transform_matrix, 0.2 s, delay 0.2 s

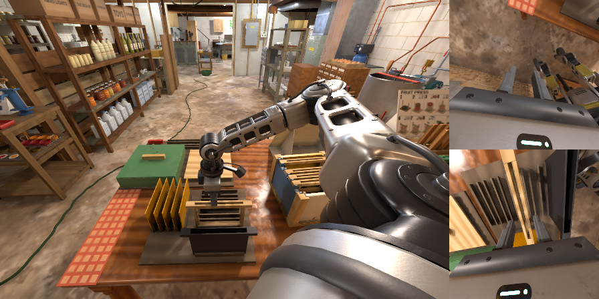R 380 -299 187, 0 -1 -100, -71 70 0, 38. L 410 190 329, 0 0 -100, -63 -77 0, 34. Base. Head -46 36. Camera 101 -63 646, 57 -58 -58, -72 -70 0
right matrix: -0.702 -0.712 0.000 0.380 -0.712 0.702 -0.005 -0.299 0.004 -0.004 -1.000 0.187; gripper: 0.038
left matrix: 0.773 -0.634 0.001 0.410 -0.634 -0.773 -0.002 0.190 0.002 0.001 -1.000 0.329; gripper: 0.034
base: 0.000 0.000 0.000
head: -0.800 0.620

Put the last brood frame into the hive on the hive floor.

right matrix: -0.699 -0.715 0.002 0.380 -0.715 0.699 -0.005 -0.301 0.003 -0.005 -1.000 0.176
left matrix: 0.773 -0.634 0.001 0.410 -0.634 -0.773 -0.002 0.191 0.002 0.001 -1.000 0.329
